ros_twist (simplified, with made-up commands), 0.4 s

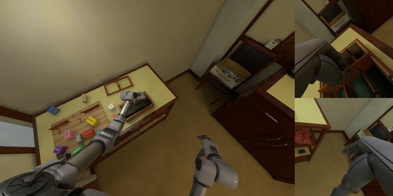R 350 -270 1103, 0 0 -100, 100 0 0, 96, tips 15 -12 123, 26 105 124, 5 106 125, -16 106 122, -40 102 103. L 594 205 941, 8 -6 -100, -74 67 -10, 0, tips 15 -41 123, 21 -54 125, 5 -53 125, -12 -43 56, -28 -41 51. Base. Camera 221 22 1783, 44 16 -88, 34 -94 0

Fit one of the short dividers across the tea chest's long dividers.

right_twist: {linear: {x: 0.000, y: 0.000, z: 0.000}, angular: {x: 0.00, y: 0.00, z: 0.00}}
right_gripper: {position: 0.096}
right_thumb: {thumb_x: 0.000, thumb_y: 0.000, thumb_z: 0.000}
right_index: {index_x: 0.000, index_y: 0.000, index_z: 0.000}
right_middle: {middle_x: 0.000, middle_y: 0.000, middle_z: 0.000}
right_ring: {ring_x: 0.000, ring_y: 0.000, ring_z: 0.000}
right_little: {little_x: 0.000, little_y: 0.000, little_z: 0.000}
left_twist: {linear: {x: 0.000, y: 0.000, z: -0.017}, angular: {x: 0.00, y: 0.00, z: 0.00}}
left_gripper: {position: 0.000}
left_thumb: {thumb_x: 0.000, thumb_y: 0.000, thumb_z: 0.000}
left_index: {index_x: 0.000, index_y: 0.000, index_z: 0.000}
left_middle: {middle_x: 0.000, middle_y: 0.000, middle_z: 0.000}
left_ring: {ring_x: 0.000, ring_y: 0.000, ring_z: 0.000}
left_little: {little_x: 0.000, little_y: 0.000, little_z: 0.000}
cmd_vel: {linear: {x: 0.000, y: 0.000}, angular: {z: 0.000}}
